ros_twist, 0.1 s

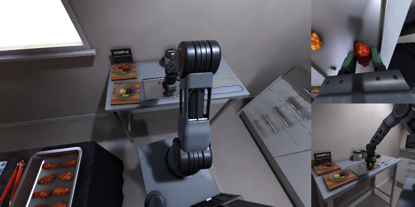R 483 -89 22, 0 0 -100, -100 5 0, 41. Base. Camera 8 146 645, 54 -16 -83, -28 -96 0

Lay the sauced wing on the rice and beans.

twist: {linear: {x: 0.007, y: 0.024, z: 0.065}, angular: {x: 0.00, y: 0.00, z: 0.00}}
gripper: {position: 0.040}
cmd_vel: {linear: {x: 0.000, y: 0.000}, angular: {z: 0.00}}
